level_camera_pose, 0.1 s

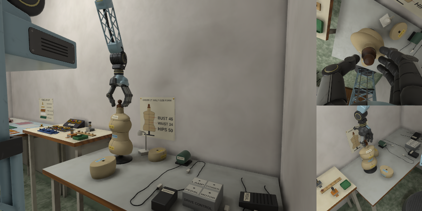R -243 50 1045, 0 100 -1, 98 0 -19, 53, tips 0 -39 176, 30 36 178, 0 37 178, -30 36 178. Camera 415, 0 6 100, 100 0 0
R439513511500600499598500481053t500500500i500500500m500500500r500500500

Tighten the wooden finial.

R440513511500600499597501523052r500501500
